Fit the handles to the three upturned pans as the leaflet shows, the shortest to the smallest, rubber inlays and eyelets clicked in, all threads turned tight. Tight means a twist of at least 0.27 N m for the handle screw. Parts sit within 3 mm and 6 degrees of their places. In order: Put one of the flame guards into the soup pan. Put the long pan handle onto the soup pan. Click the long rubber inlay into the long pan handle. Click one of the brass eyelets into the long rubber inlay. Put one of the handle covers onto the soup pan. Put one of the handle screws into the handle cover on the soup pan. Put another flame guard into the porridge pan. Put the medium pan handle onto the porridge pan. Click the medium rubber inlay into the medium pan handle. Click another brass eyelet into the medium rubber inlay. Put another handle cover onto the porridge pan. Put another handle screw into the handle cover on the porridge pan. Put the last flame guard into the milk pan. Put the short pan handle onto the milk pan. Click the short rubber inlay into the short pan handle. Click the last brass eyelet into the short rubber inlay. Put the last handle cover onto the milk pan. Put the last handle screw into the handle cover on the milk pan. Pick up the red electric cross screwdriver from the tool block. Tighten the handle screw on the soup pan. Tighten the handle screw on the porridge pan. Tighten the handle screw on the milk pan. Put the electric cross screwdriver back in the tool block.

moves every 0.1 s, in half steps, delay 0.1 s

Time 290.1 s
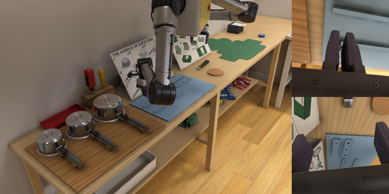C532 R587677721494599487591500458094e648615672 L492701583500600500566500575008e511651504

L434494410
L433494412
L431496413
L429496413
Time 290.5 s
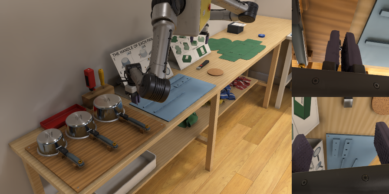C532 R587677721494599487591500458094e648615672 L478700564500600500566500575008e504635489

L426494414
L426494416
L424494420
L422494419
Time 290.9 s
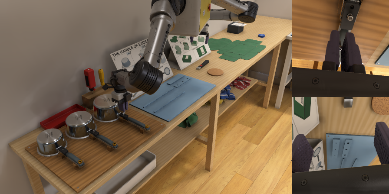C532 R587677721494599487591500458094e648615672 L461698544500600500566500575008e495615478

L420494421
L419494423
L419494424
L416494426
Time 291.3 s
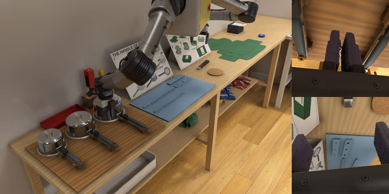C532 R587677721494599487591500458094e648615672 L444697527500600500566500575008e489606476

L414494427
L415494430
L414496432
L412496433
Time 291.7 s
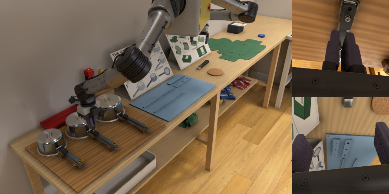C532 R587677721494599488591500458094e648615672 L428696514500600500566500575008e486606477

L412498433
L412502433
L419510437
L429518446
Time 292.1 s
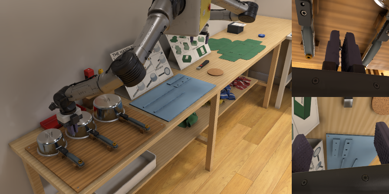C532 R587677721494599488591500458094e648615672 L407696498500600501566499575008e479616486

L452528466
L476536484
L494532494
L501522498
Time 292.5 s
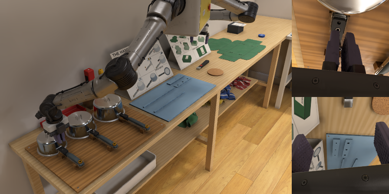C532 R586677721494599488591500458094e648615672 L399701491500600501566500575008e473621492

hold
L499504502
hold
hold
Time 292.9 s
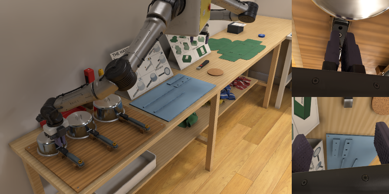C532 R587677721494599488591500458094e648615672 L398704491500600500566500575008e473623494

hold
L501504498
L501510498
L500512500
L500512500
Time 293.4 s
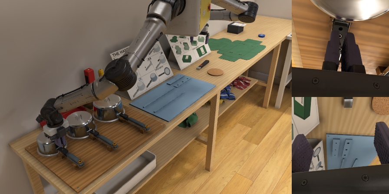C532 R587677721494599488591500458094e648615672 L399705491500600500566500575008e473624495

L500508500
L500506500
hold
L500504500
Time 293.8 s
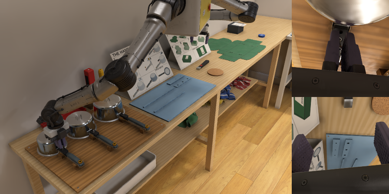C532 R587677721494599488591500458094e648615672 L398707491500600500566500575008e472625496

L500504500
L500506500
L500508500
L500510500
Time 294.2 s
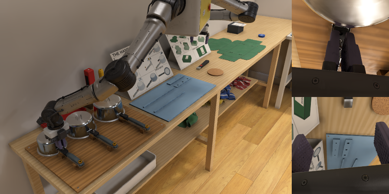C532 R587677721494599488591500458094e648615672 L398708491500600500566500575008e472626497

L500510500
L500508500
L500506500
hold
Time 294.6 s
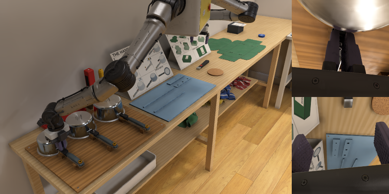C532 R587677721494599488591500458094e648615672 L398709491500600500566500575008e471626498

L500500500
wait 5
L500500500500500500510
L500500500500500500509
hold
hold
hold
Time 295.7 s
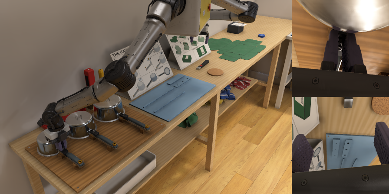C532 R587677721494599488591500458094e648615672 L398709491500600500566500575015e471626498

hold
L500492500500500500540
L500476500500500500540
L504458514500500500540
L511444539501500498540
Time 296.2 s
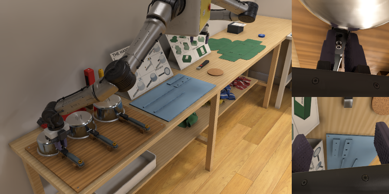C532 R587677721494599488591500458094e648615672 L398707491500600500566500575020e472625496

L517442566501500498534
L524446585
L527452596
L527456601
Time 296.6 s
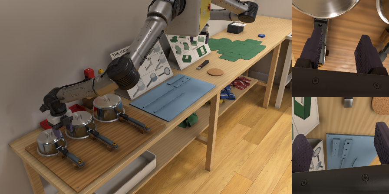C532 R587677721494599488591500458094e648615672 L403694506500600499566500575060e477618488

L527460603
L529462601
L529462603
L527462603
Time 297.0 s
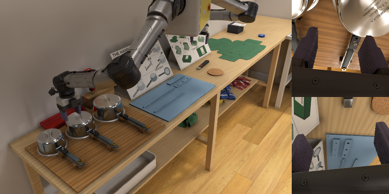C532 R587677721494599488591500458094e648615672 L408687524500600499566500575063e477617488

L527462603
L529462603
L527462601
L527462601
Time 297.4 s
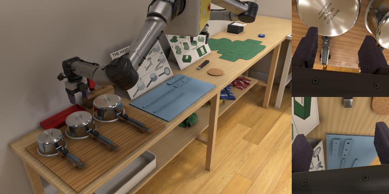C532 R587677721494599488591500458094e648615672 L414679546500600500566500575063e474621492

L527462601500500500500
L527462603
L527464603
L529466603
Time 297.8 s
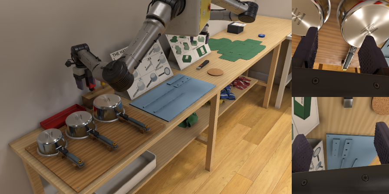C532 R587677721494599488591500458094e648615672 L419670567500600499566501575063e468629502

L527472596e458512562
L525482589e453492550
L517494566e463490539
L511508539e482502526
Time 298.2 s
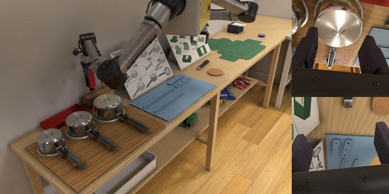C532 R587677721494599488591500458094e648615672 L425664588500600499566501575063e460632515

L507512519
hold
hold
hold
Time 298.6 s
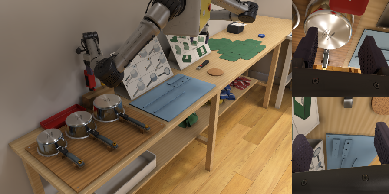C532 R587677721494599488591500458094e648615672 L427666593500600500566500575063e457632519

hold
L491508508
L481518515
L468530530502498501500
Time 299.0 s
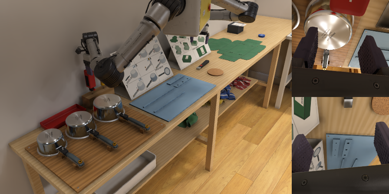C532 R587677721494599488591500458094e648615672 L426666594500600500566500575063e457633520

L459540538
L459544538
L466542529
L478536518501500503500
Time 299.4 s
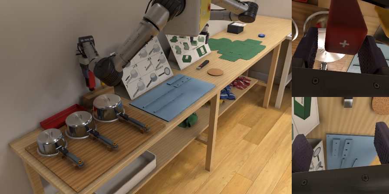C532 R587677721494599488591500458094e648615672 L418674601500600500565499576063e455635528

L489530509
L497522503
L499514502
hold
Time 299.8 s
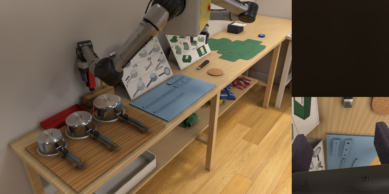C532 R587677721494599488591500458094e648615672 L415681603499600501565500576063e455637532

L500502500
L500500500500498500460
L500502500500498500460
L500502500500500500460
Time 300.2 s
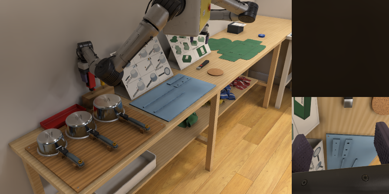C532 R587677721494599488591500458094e648615672 L415682603499600501565500576063e455638532

hold
L500498500500500500460
L500498500500500500460
L498500499500500500490
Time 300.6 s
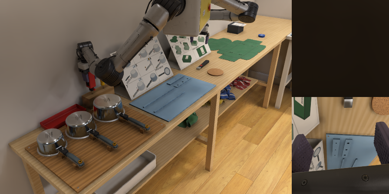C532 R587677721494599488591500458094e648615672 L415682603499600501565500576042e455638532

L498500499500500500490
L500498500500500500490
hold
hold
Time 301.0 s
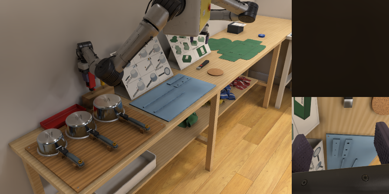C532 R587677721494599488591500458094e648615672 L415682603499600501565500576042e455638532

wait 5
L498498499
hold
hold
hold
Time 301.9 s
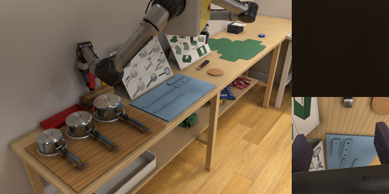C532 R587677721494599488591500458094e648615672 L415682603499600501565500576042e455638532

R500496500 L500494500
R500486500e500484500 L500482500e500482500
R500470500e500468500 L500466500e500466500
R498456499e500456500 L498452499e498454499
R498446499e502452501 L500444500e496452499
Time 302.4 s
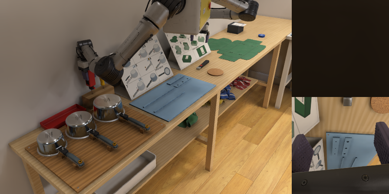C532 R587673721494599488591500458094e648609672 L415677603499600501565500576042e455632532

R500446500e502452501 L500444500e496452499
R500456500e500456500 L500452500e499456502
R500460500e500458500 L500456500e499458502
R500458500e500458500 L500456500e499458502
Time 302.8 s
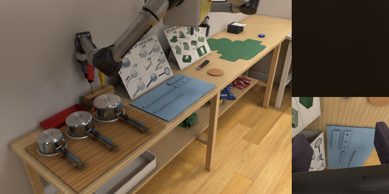C532 R587663721494599488591500458094e649602672 L415667603499600501565500576042e455624531

R499458502e500458500 L499458502e499458502
R499458502e499458502 L499456502e499456502
R500464500e498460499 L500460500e500458500
R498476499e496468499 L498472499e502464501
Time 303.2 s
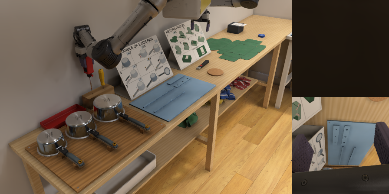C532 R587653721494599488591500458094e648591672 L415657604499600501565500576042e455613532

R498490499
hold
hold
hold
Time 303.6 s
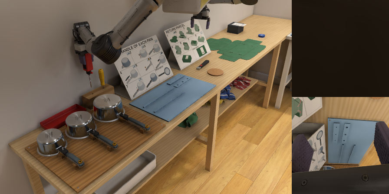C532 R586651721494599488591500458094e648589672 L415656603499600501565500576042e455611532

hold
L510492488
L525490474
R501500498 L545492451
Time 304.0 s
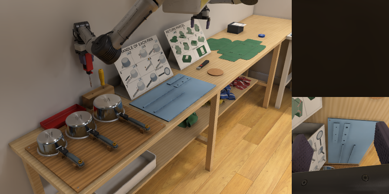C532 R586651721494599488591500458094e648589672 L416655602499600501565500576042e456611529

L562494435498500499500
L571494426
L574496423
L574498423
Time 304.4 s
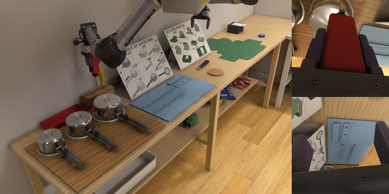C532 R587651721494599488591500458094e648589672 L429654589499600500565500576042e465608512

L575500421
L575500421
L574500423498502499500
L574504423
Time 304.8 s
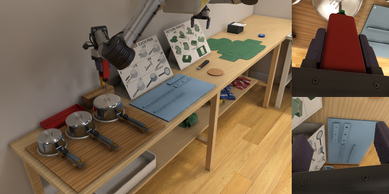C532 R587651721494599487591500458094e648589672 L445654572499600500565500576042e475598493

L572512424
L566524430
L553534443
L533540466
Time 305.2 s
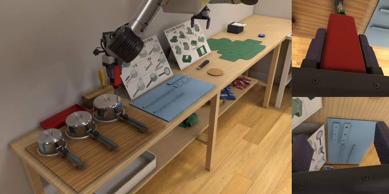C532 R587651721494599487591500458094e648589672 L460658557499600500566501575042e483586482

L515540484
L503530497
L500518500
hold
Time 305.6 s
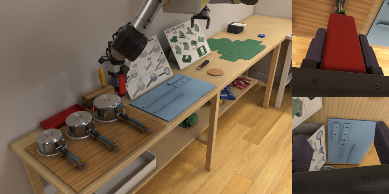C532 R587651721494599488591500458094e648589672 L463665554499600500566501575042e485587481

L501500498
hold
L500498500
hold
